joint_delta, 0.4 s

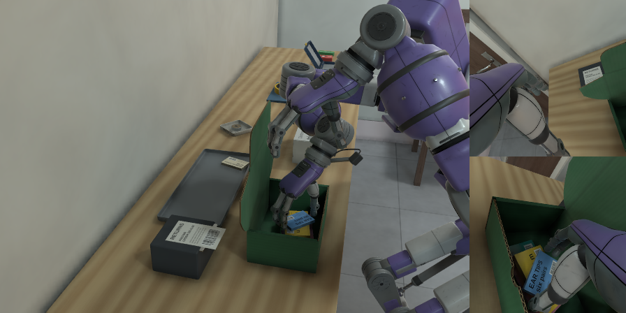R joints 135 19 -94 121 57 -78 83, 464 79 60, -1 1 -100, 91 42 0, 78, tips 15 -1 124, 24 92 125, 6 92 126, -10 42 58. L joints 153 58 -62 100 86 -109 39, 502 279 352, 0 0 -100, -100 0 0, 96, tips 15 12 123, 21 -106 124, 4 -106 125, -13 -107 122. Torso joints 220. Base. Camera 689 1015 720, -7 -88 -46, -100 9 -1

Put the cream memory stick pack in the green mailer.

R540505551499570476472498t500502500i500498500m500498500r500498507 B500500500
